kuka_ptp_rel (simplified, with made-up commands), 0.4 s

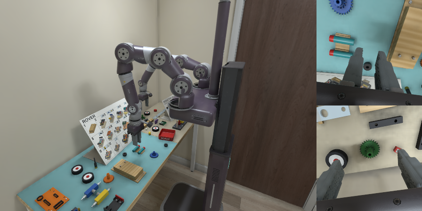R joints 0 70 4 71 0 35 0, 560 -191 123, 1 0 -100, 0 100 0, 90. L joints 22 39 32 121 -1 -11 -21, 287 279 130, 0 0 -100, 0 100 0, 23. Torso joints 858. Base. Camera -216 902 684, 46 -80 -38, -87 -49 -1

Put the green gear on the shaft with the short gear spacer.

R: PTP_REL {A1 0.03, A2 2.89, A3 -0.76, A4 -3.24, A5 -0.02, A6 1.19, A7 -0.02}
R: GRIP(50.1)
L: PTP_REL {A1 -0.11, A2 0.00, A3 -0.03, A4 -0.02, A5 0.04, A6 0.06, A7 0.07}
